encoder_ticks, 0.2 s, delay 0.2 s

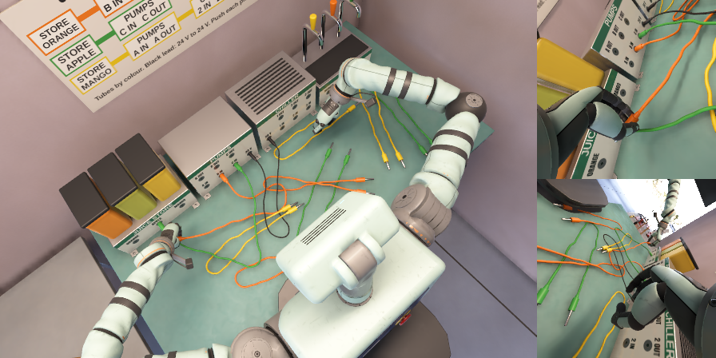R joints 43 86 -28 107 144 -83 -42, 445 -303 147, 12 1 -99, 1 100 1, 13, tips 15 22 91, 14 57 92, 5 37 62. L joints 99 86 -106 122 71 -35 44, 488 247 85, 7 8 -99, -79 61 -1, 9, tips 13 -29 104, 17 -51 105, 3 -51 105. Torso joints 213. Base. Camera 54 115 1104, 36 -17 -92, -64 -76 -10
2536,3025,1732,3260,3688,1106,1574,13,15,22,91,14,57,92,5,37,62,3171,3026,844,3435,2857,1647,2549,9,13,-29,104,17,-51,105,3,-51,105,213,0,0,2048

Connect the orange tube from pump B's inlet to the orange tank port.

2536,3025,1732,3260,3687,1106,1574,13,14,22,91,14,58,92,5,37,62,3152,3057,843,3311,3368,1716,1815,0,15,-47,97,17,-39,100,4,-44,102,213,0,0,2048
